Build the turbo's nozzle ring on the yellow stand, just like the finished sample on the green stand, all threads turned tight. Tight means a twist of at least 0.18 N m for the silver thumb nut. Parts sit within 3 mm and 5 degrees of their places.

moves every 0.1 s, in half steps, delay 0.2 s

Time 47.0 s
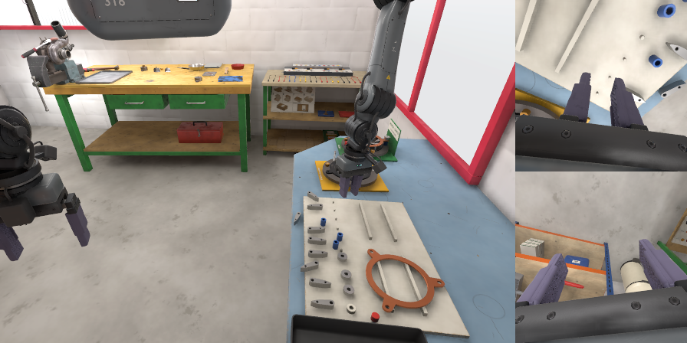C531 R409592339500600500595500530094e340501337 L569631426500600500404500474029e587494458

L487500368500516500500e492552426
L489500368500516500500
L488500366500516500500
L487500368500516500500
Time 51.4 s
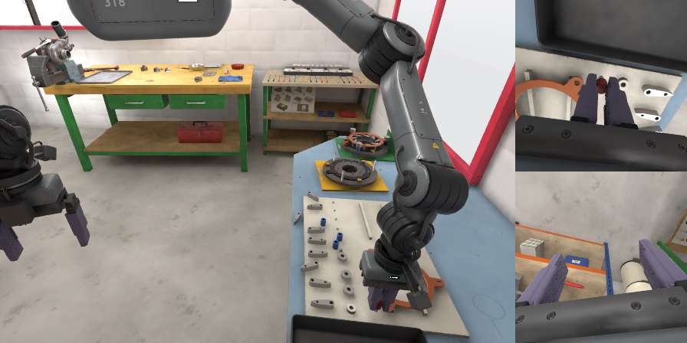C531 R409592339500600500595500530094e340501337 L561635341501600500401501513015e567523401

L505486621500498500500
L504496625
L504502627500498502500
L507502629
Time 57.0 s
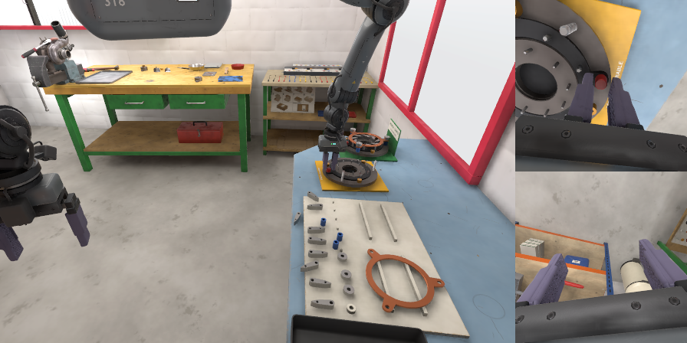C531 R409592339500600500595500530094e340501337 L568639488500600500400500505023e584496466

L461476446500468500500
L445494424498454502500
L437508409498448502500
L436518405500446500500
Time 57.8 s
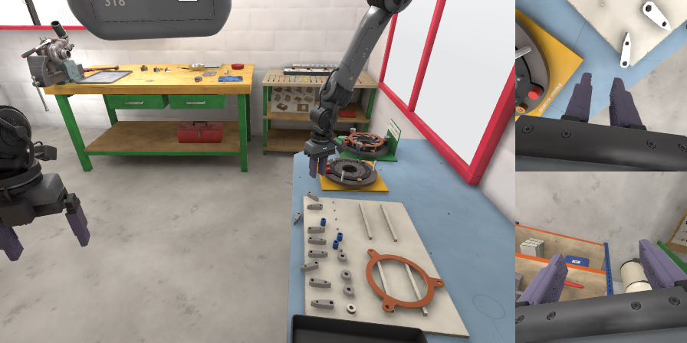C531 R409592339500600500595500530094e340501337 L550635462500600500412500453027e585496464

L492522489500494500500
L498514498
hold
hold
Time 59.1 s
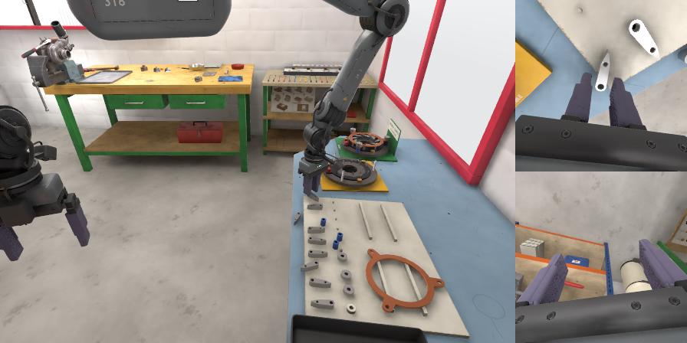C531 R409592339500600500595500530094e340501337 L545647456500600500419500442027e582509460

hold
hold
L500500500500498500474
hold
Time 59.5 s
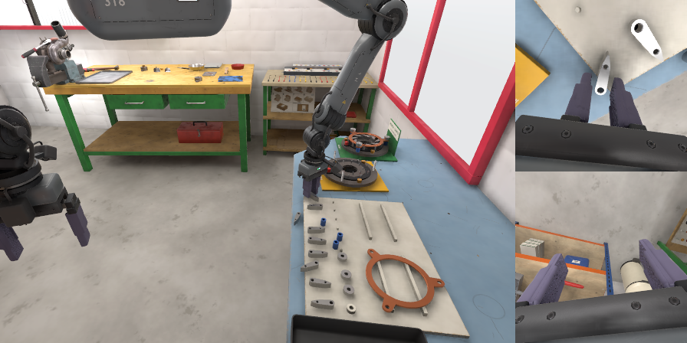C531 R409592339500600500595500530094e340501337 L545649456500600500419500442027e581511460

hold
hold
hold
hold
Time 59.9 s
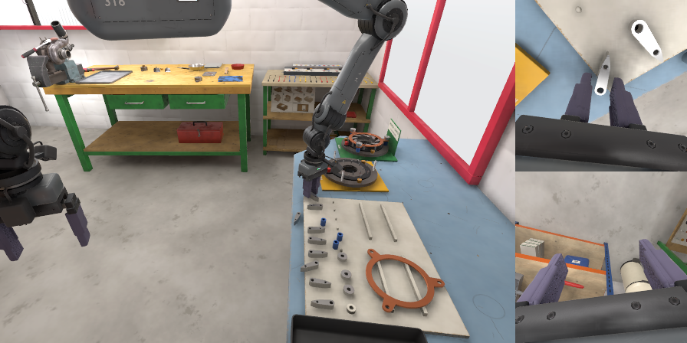C531 R409592339500600500595500530094e340501337 L545649456500600500419500441027e581511460

hold
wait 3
L500494500
L500484502
L502462502500498500500
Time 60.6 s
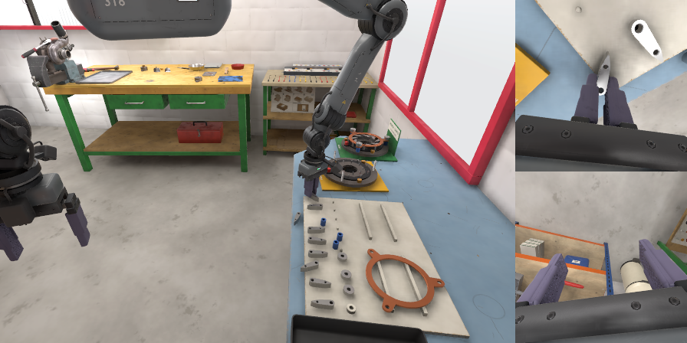C531 R409592339500600500595500530094e340501337 L545649456500600500419500441013e581511460

L505442503500494500500
L514432512500476500500
L524434522500454500500
L536450535500432500500
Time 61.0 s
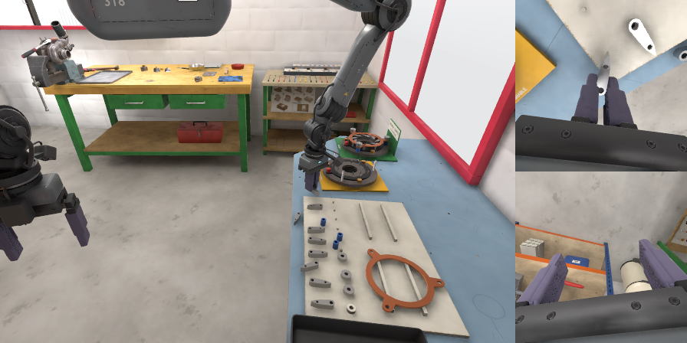C531 R409592339500600500595500530094e340501337 L546641456500600500420500439013e583504462

L544472544500414500500
L548488547498404500500
L551496551500400500500
L551500551500398500500
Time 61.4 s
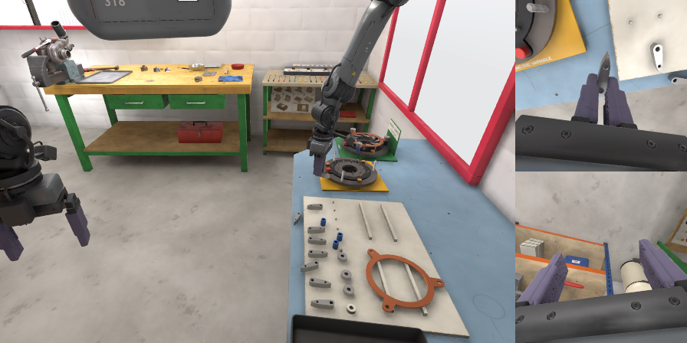C531 R409592339500600500595500530094e340501337 L553630463500600500459500409013e586491465

L553500550500398500500
L551500551500400500500
L548500549502404500500
L541500542502416500500
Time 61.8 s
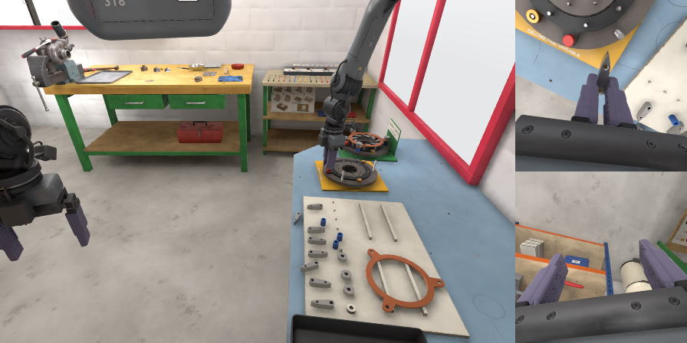C531 R409592339500600500595500530094e340501337 L565630474500600500534500406013e586487466

L534502535500430500500
L524512522500450498500
L514522514500470500500
L505526505500486500500
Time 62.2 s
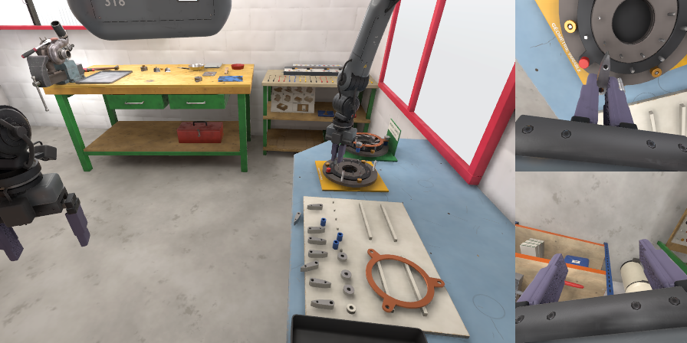C531 R409592339500600500595500530094e340501337 L574630483500600500584500445013e586487467

L502526502
L500520500
L500512500
L502504502500498500500
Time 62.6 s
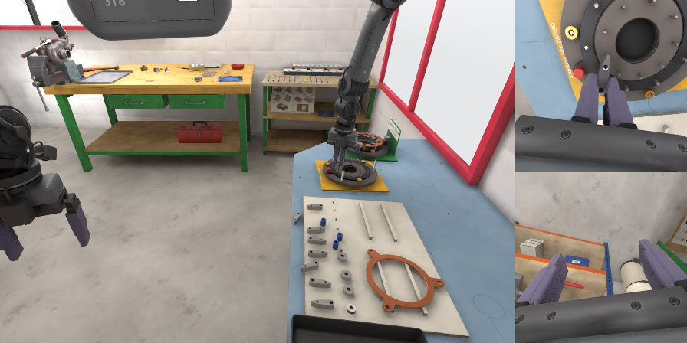C531 R409592339500600500595500530094e340501337 L576635485500600500591500458013e585493467

hold
L500500500
hold
hold
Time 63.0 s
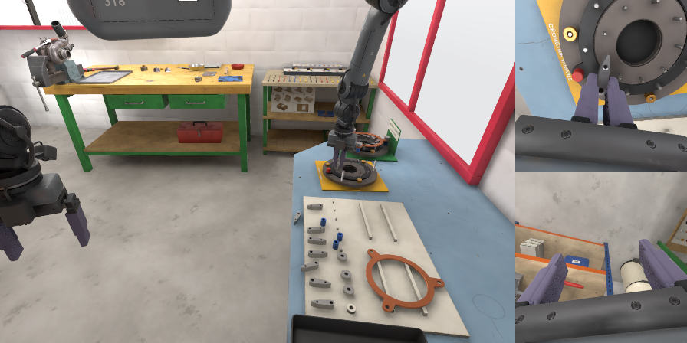C531 R409592339500600500595500530094e340501337 L576637485500600500591500459013e584494467

hold
L500502498500502500500
L500506498
L500512498500502500500e499516494
L500518498
L499520496
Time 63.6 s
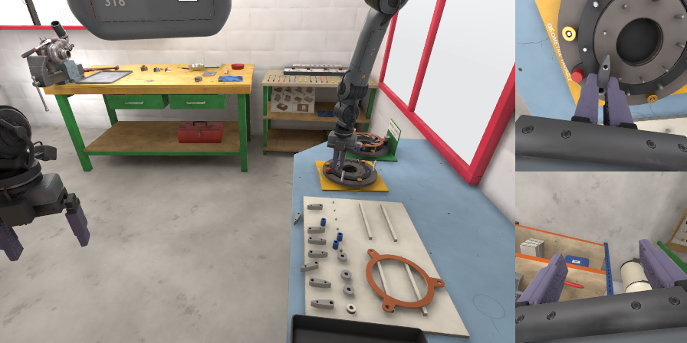C531 R409592339500600500595500530094e340501337 L576638485500600500591500458013e584495467

L500518500
L500512500
L500506500
hold
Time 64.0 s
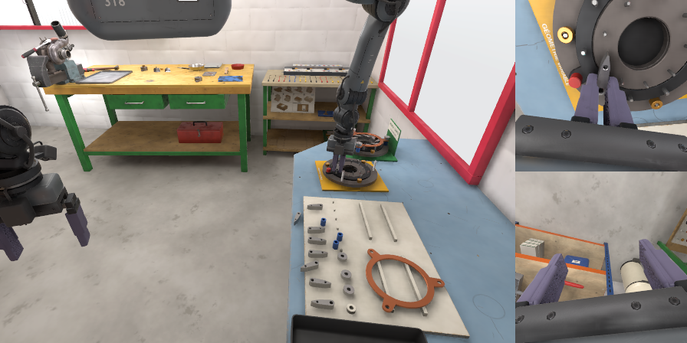C531 R409592339500600500595500530094e340501337 L576642485500600500590500457013e583499466

hold
L500502500500500500510
L500502500500500500504
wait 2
L500500500
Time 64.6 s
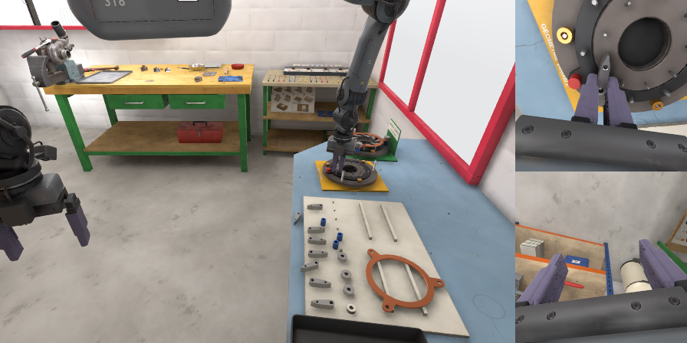C531 R409592339500600500595500530094e340501337 L576642485500600500591500457013e583500466

hold
hold
hold
L500494500
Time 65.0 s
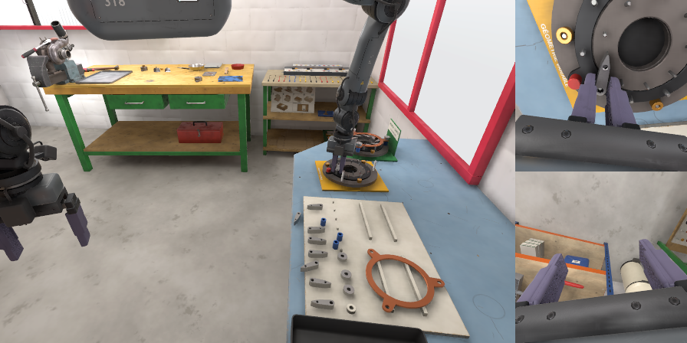C531 R409592339500600500595500530094e340501337 L576643485500600500591500457017e583500466

L500484500
L500468500
L497456496500504500500
L491456481500514500500
L480464463500524500509
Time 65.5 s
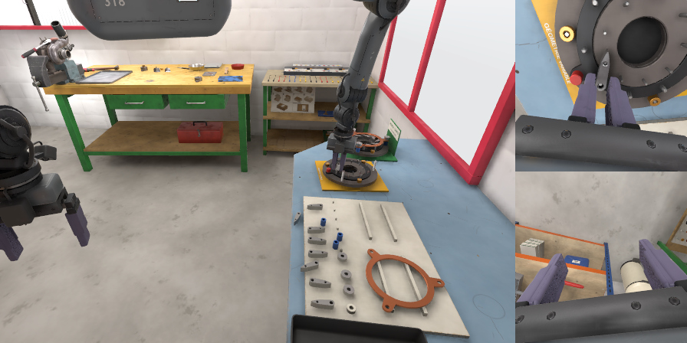C531 R409592339500600500595500530094e340501337 L576639485500600500591500457017e584496466

L465480435500542500500
L454494414500558500500
L445500398500568500500
L442502392500572500500
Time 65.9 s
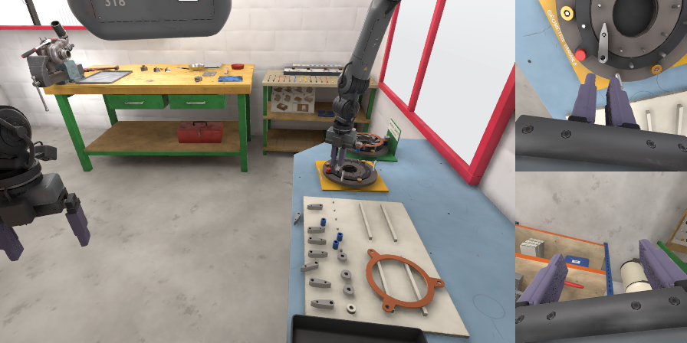C531 R409592339500600500595500530094e340501337 L571631477500600500580500440017e586488466

L442510394500572500500
L445520401500568500500
L454532416500558502500
L465538435500544502500
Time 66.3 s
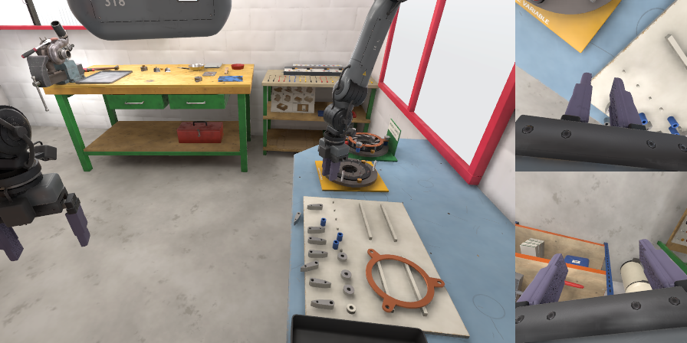C531 R409592339500600500595500530094e340501337 L559632454500600500539500408026e586491464

L479536457500528500500
L488530478500516498500
L494520491500508500500
L497512496e500510486
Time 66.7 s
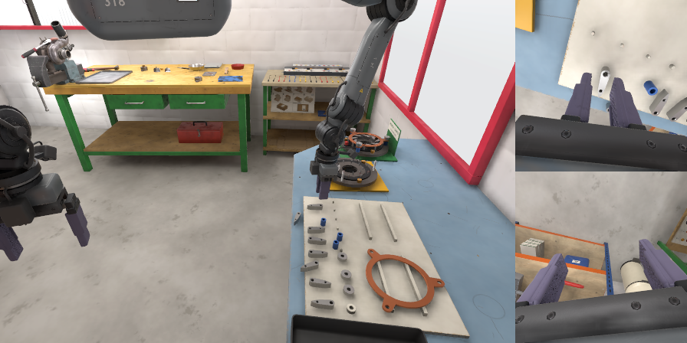C531 R409592339500600500595500530094e340501337 L551639439500600500505500400026e585503458

Le501504492
hold
L501500504
hold
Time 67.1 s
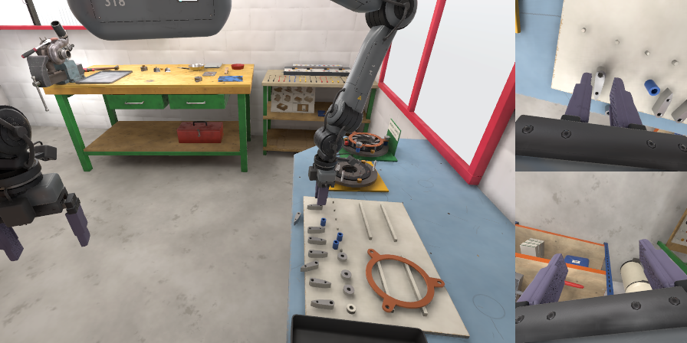C531 R409592339500600500595500530094e340501337 L550643437500600500501500400026e584506456

hold
L500502500
L500508502
L500516502
L498522502
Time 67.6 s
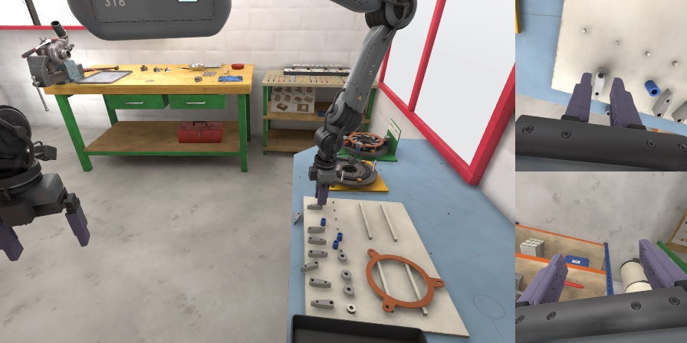C531 R409592339500600500595500530094e340501337 L550643438500600500501500400026e584506456

L500522500
L500520500
L502514500
hold
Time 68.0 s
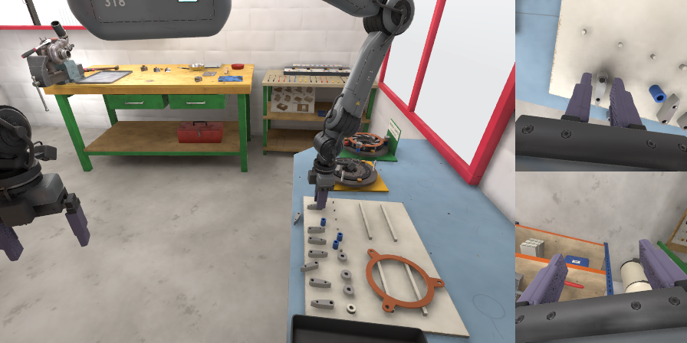C531 R409592339500600500595500530094e340501337 L550647438500600500501500400026e583509455

L500502500
L500500500500500500474
hold
hold
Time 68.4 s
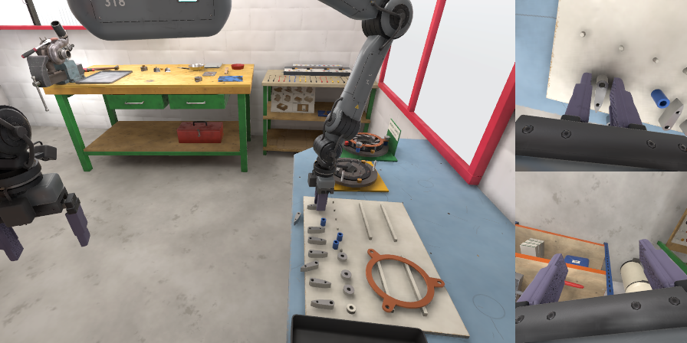C531 R409592339500600500595500530094e340501337 L550649438500600500501500400026e582511455

hold
hold
hold
hold
hold
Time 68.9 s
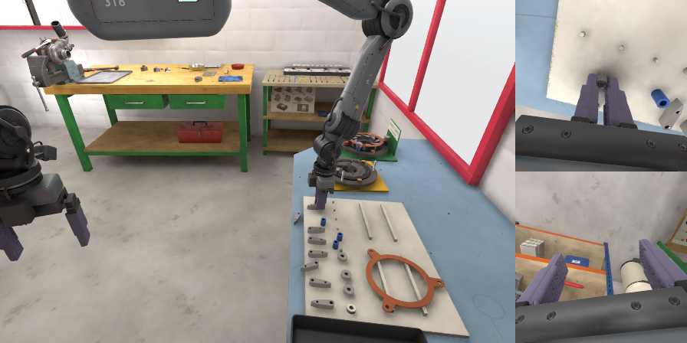C531 R409592339500600500595500530094e340501337 L550649438500600500501500400013e582511455

L500494500
L500484500
L502462502500502500500
L507440507500508500500
L525430526500526500500
L543434550500546500500
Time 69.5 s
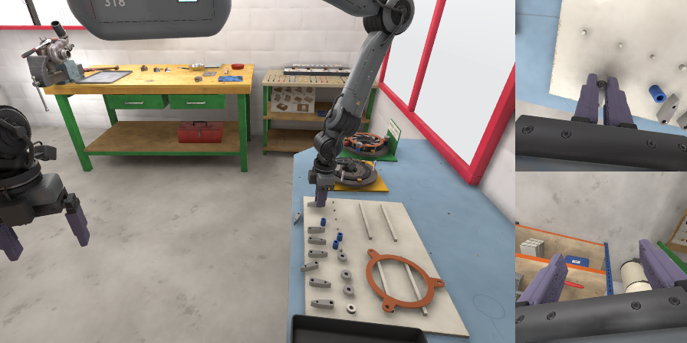C531 R409592339500600500595500530094e340501337 L550645438500600500501500400013e583507456

L563452575500568500500
L576472591500588500500
L583488600500596500500
L585498598500596500500
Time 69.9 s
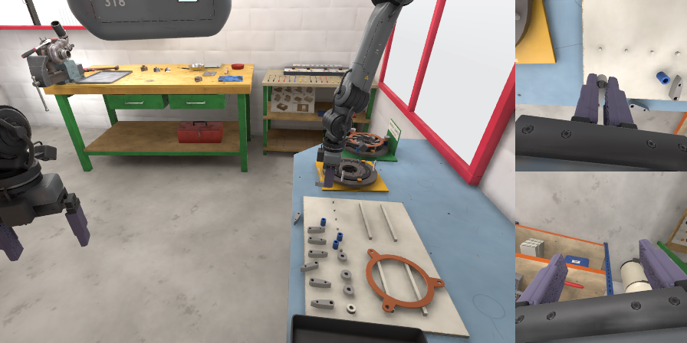C531 R409592339500600500595500530094e340501337 L559631448500600500467500406013e586491462

L577500587500586500500
L563502573500572500500
L543512552500552500500
L526522532500532500500
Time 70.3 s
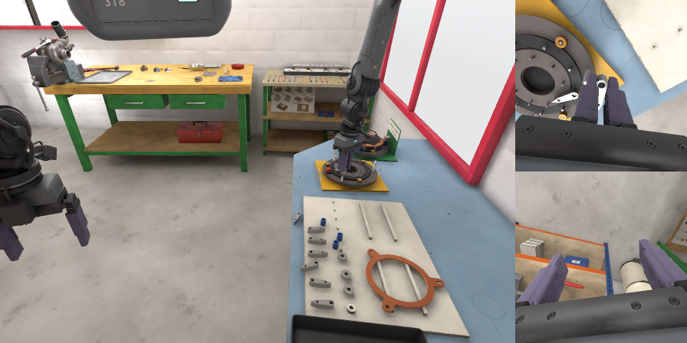C531 R409592339500600500595500530094e340501337 L579630471500600500411500455013e586485466

L510528515500514500500
L505526503500504498500
L502520500
L500512500
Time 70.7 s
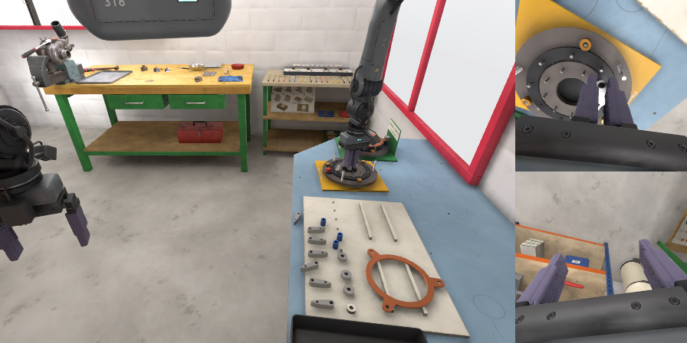C531 R409592339500600500595500530094e340501337 L584634477500600500403500475013e586489465

hold
hold
L500500500
hold
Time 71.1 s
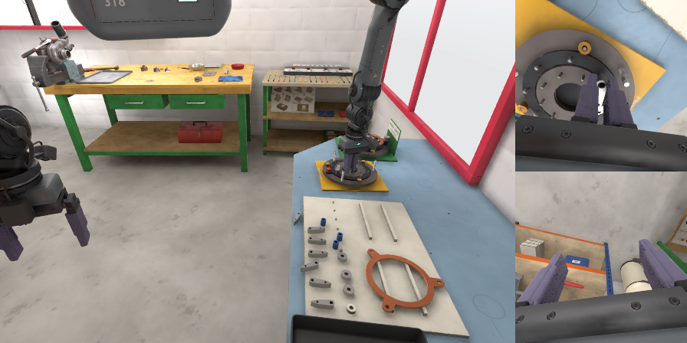C531 R409592339500600500595500530094e340501337 L585637477501600500403500475013e585492465

hold
L498500500500502502500
L498502500500504502500
L500508500500504500500
L500514500500504500500
L500516500
L500516500
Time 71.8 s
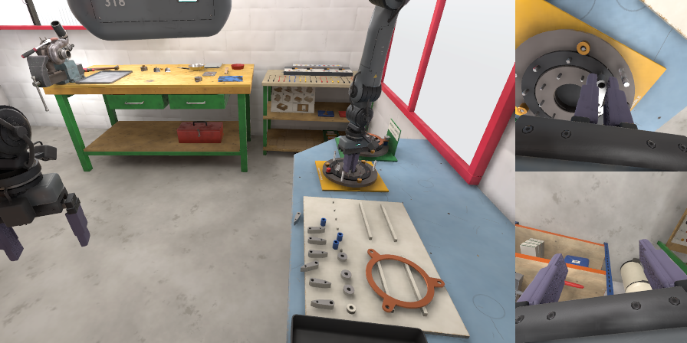C531 R409592339500600500595500530094e340501337 L584638477500600500403500477013e585493465

L500516500
L500514500
L500508500
L500504500
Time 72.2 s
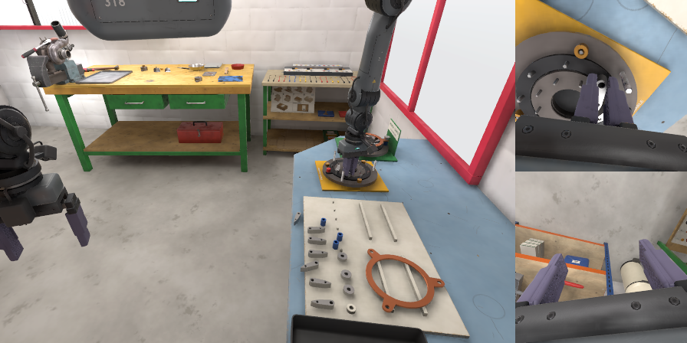C531 R409592339500600500595500530094e340501337 L584641477500600500402500478013e585497464

hold
hold
L500502500500500500510
L500502500500500500504
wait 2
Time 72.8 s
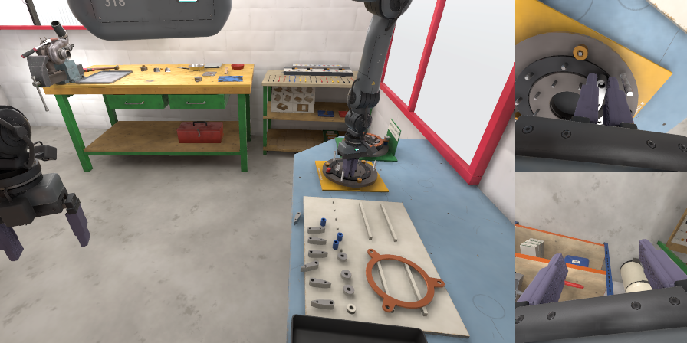C531 R409592339500600500595500530094e340501337 L584642477500600500402500478013e584498464

hold
hold
hold
hold
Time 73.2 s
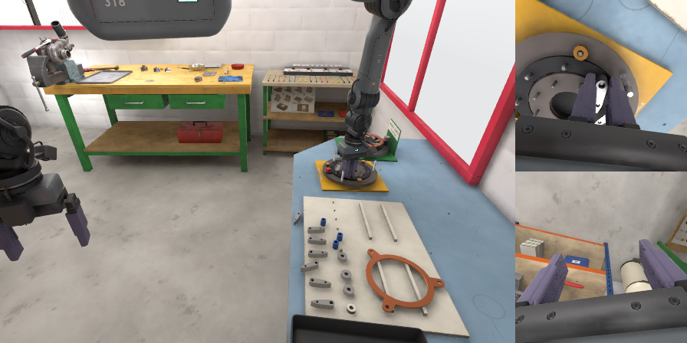C531 R409592339500600500595500530094e340501337 L584643477500600500402499478017e584498464

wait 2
L500494500
L500484500
L500466500
L497452496500496500509
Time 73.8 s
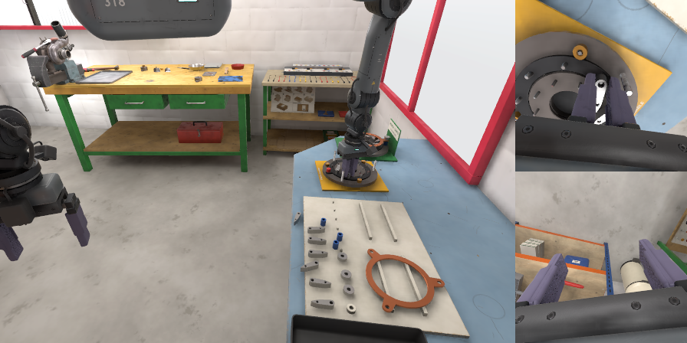C531 R409592339500600500595500530094e340501337 L584642477500600500402500478017e584498464

L488454488500482500500
L474466476500464500500
L455482461500440500500
L441494447500420500500
